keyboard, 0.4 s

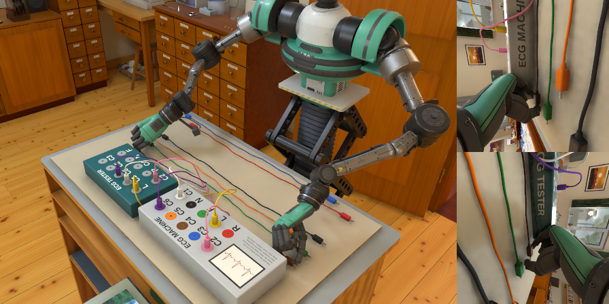R -296 768 1193, -63 72 29, -43 0 -90, 15, tips 15 26 124, 15 68 125, 6 43 74, -10 40 66, -22 39 60. L 165 767 692, 11 73 -68, 98 1 17, 8, tips 16 -30 123, 16 -63 124, 6 -43 74, -10 -40 66, -21 -39 59. Camera 1613, 1 55 83, 100 -2 0

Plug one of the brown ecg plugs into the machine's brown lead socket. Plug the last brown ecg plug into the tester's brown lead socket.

R> d4 f1 s1 e9 x15 thumb 3 35 -14 index 6 -32 -15 middle 0 0 -3 ring 0 0 -2 little 1 0 -3 L> d1 f1 w5 q11 x8 thumb 1 0 0 index 0 0 1 middle 0 0 -4 ring 0 0 -4 little 1 -1 -3
